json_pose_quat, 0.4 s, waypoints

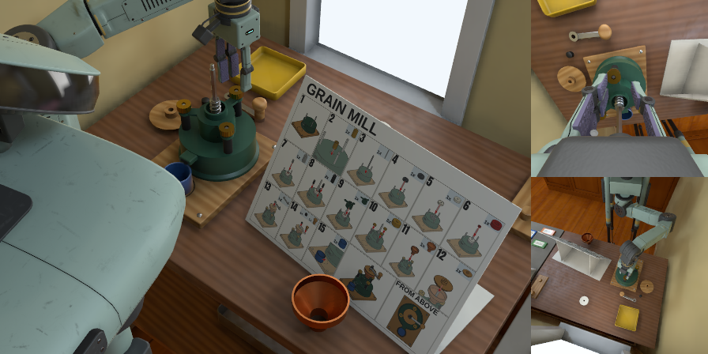R 733 46 184, -1 -1 -100, -39 -92 1, 38. Base. Camera -171 -456 1004, 61 30 -73, 43 -90 -1
{"arm": {"position": [0.733, 0.046, 0.184], "rotation": [0.005, 0.980, -0.198, -0.002], "gripper": 0.038}, "base": [0.000, 0.000, 0.000]}

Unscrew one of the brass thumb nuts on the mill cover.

{"arm": {"position": [0.743, 0.054, 0.146], "rotation": [0.001, 0.980, -0.199, 0.002]}}
